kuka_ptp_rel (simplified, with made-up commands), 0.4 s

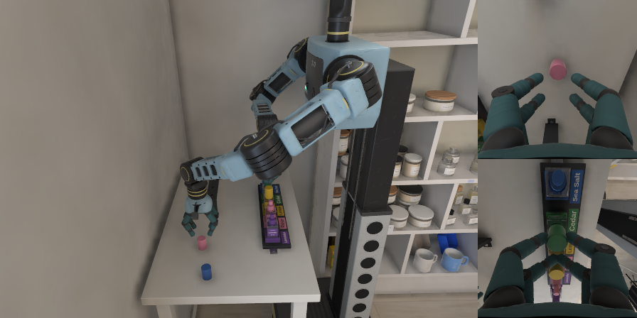R joints 41 32 -88 124 -138 92 92, 250 -53 118, -1 0 -100, -100 3 1, 22, tips 18 -19 130, 19 19 131, -19 5 126, -19 -6 126. L joints 65 28 -99 74 -107 64 48, 492 147 62, 0 0 -100, 100 -5 0, 40, tips 19 28 131, 19 -28 131, -19 -28 131, -19 28 131. Torso joints 897. Base. Camera 373 977 741, -1 -89 -46, -100 4 -4

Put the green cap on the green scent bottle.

R: PTP_REL {A1 -0.19, A2 0.05, A3 -0.17, A4 -0.54, A5 -0.28, A6 -0.55, A7 -0.28}
R: GRIP(26.9)
R: SET_thumb({thumb_x 0.0, thumb_y -22.0, thumb_z 7.0})
R: SET_index({index_x 0.0, index_y 33.4, index_z 14.0})
R: SET_middle({middle_x 0.0, middle_y 16.9, middle_z 7.3})
R: SET_ring({ring_x 0.0, ring_y -16.9, ring_z 7.3})
L: GRIP(40.1)
